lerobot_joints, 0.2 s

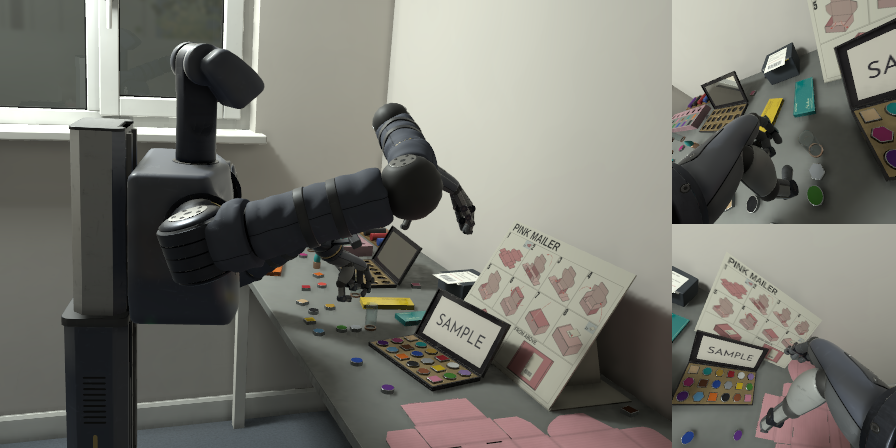R joints 110 14 -81 98 -106 97 -97, 508 36 318, 0 0 -100, 100 0 0, 96, tips 15 -12 123, 21 106 124, 4 106 125, -13 107 122, -28 104 102. L joints 0 36 -5 141 8 -107 64, 411 308 60, 12 -8 -99, -76 -65 -4, 22, tips 16 -21 107, 17 -73 108, 6 -44 74, -10 -40 66, -22 -39 60. Torso joints 599. Base. Camera 124 -1328 659, 13 96 -24, 99 -12 6
{"right_j1.pos": 109.9, "right_j2.pos": 13.5, "right_j3.pos": -81.3, "right_j4.pos": 98.4, "right_j5.pos": -105.9, "right_j6.pos": 96.7, "right_j7.pos": -97.4, "right_grip.pos": 100, "right_thumb_x.pos": 14.9, "right_thumb_y.pos": -12.0, "right_thumb_z.pos": 123.1, "right_index_x.pos": 21.1, "right_index_y.pos": 105.6, "right_index_z.pos": 124.2, "right_middle_x.pos": 3.9, "right_middle_y.pos": 106.3, "right_middle_z.pos": 125.3, "right_ring_x.pos": -12.6, "right_ring_y.pos": 106.7, "right_ring_z.pos": 121.6, "right_little_x.pos": -28.2, "right_little_y.pos": 104.3, "right_little_z.pos": 102.2, "left_j1.pos": 0.4, "left_j2.pos": 36.2, "left_j3.pos": -5.4, "left_j4.pos": 141.3, "left_j5.pos": 8.4, "left_j6.pos": -106.5, "left_j7.pos": 63.9, "left_grip.pos": 23, "left_thumb_x.pos": 16.1, "left_thumb_y.pos": -21.2, "left_thumb_z.pos": 106.7, "left_index_x.pos": 16.5, "left_index_y.pos": -72.6, "left_index_z.pos": 107.7, "left_middle_x.pos": 6.0, "left_middle_y.pos": -43.6, "left_middle_z.pos": 74.0, "left_ring_x.pos": -9.9, "left_ring_y.pos": -40.2, "left_ring_z.pos": 66.0, "left_little_x.pos": -21.5, "left_little_y.pos": -39.5, "left_little_z.pos": 59.7, "t1.pos": 599.1, "forward.pos": 0.0, "left.pos": 0.0, "turn_left.pos": 0.0}

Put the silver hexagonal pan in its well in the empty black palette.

{"right_j1.pos": 109.9, "right_j2.pos": 13.6, "right_j3.pos": -81.3, "right_j4.pos": 98.4, "right_j5.pos": -105.9, "right_j6.pos": 96.7, "right_j7.pos": -97.4, "right_grip.pos": 100, "right_thumb_x.pos": 14.9, "right_thumb_y.pos": -12.0, "right_thumb_z.pos": 123.1, "right_index_x.pos": 21.1, "right_index_y.pos": 105.6, "right_index_z.pos": 124.2, "right_middle_x.pos": 3.9, "right_middle_y.pos": 106.3, "right_middle_z.pos": 125.3, "right_ring_x.pos": -12.6, "right_ring_y.pos": 106.7, "right_ring_z.pos": 121.6, "right_little_x.pos": -28.2, "right_little_y.pos": 104.3, "right_little_z.pos": 102.2, "left_j1.pos": 2.6, "left_j2.pos": 32.5, "left_j3.pos": -9.3, "left_j4.pos": 141.4, "left_j5.pos": 0.8, "left_j6.pos": -112.1, "left_j7.pos": 69.5, "left_grip.pos": 22, "left_thumb_x.pos": 16.2, "left_thumb_y.pos": -20.3, "left_thumb_z.pos": 106.5, "left_index_x.pos": 16.4, "left_index_y.pos": -72.7, "left_index_z.pos": 107.8, "left_middle_x.pos": 6.0, "left_middle_y.pos": -43.1, "left_middle_z.pos": 74.0, "left_ring_x.pos": -10.0, "left_ring_y.pos": -40.2, "left_ring_z.pos": 66.0, "left_little_x.pos": -21.3, "left_little_y.pos": -39.5, "left_little_z.pos": 59.8, "t1.pos": 599.1, "forward.pos": 0.0, "left.pos": 0.0, "turn_left.pos": 0.0}
